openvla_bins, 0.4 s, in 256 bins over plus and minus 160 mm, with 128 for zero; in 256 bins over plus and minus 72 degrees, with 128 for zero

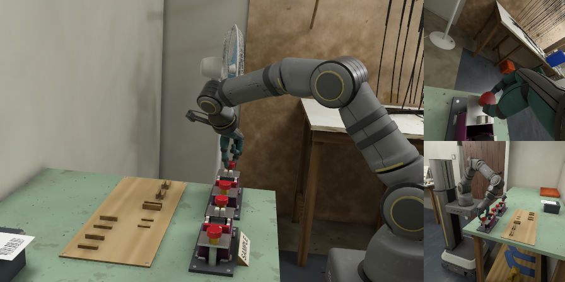R 49 56 1178, -8 95 29, 66 -17 73, 12, tips 10 22 104, 13 55 105, 5 38 53. Base. Camera 485, 6 -95 -30

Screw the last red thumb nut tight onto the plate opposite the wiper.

128 129 128 124 185 145 0 130 128 127 128 128 128 128 128 128 128 128 128
